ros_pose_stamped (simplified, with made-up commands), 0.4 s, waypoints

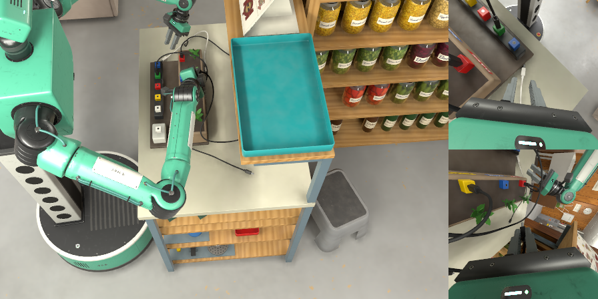R 565 113 226, 27 82 -50, -26 57 78, 11. L 473 401 73, -43 -28 -86, -53 85 -1, 28. Base. Camera 512 -987 1649, 6 47 -88, 99 -15 -1
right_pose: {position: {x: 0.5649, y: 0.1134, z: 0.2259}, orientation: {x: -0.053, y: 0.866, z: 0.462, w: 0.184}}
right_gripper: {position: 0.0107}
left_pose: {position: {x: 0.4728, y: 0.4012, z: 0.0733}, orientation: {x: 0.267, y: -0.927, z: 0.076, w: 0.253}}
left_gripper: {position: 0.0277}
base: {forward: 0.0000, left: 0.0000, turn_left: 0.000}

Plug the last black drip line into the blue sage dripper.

right_pose: {position: {x: 0.5328, y: 0.1510, z: 0.2188}, orientation: {x: -0.303, y: 0.847, z: 0.328, w: 0.288}}
right_gripper: {position: 0.0000}
left_pose: {position: {x: 0.4714, y: 0.4002, z: 0.0696}, orientation: {x: 0.266, y: -0.928, z: 0.075, w: 0.249}}
base: {forward: 0.0001, left: -0.0001, turn_left: 0.000}
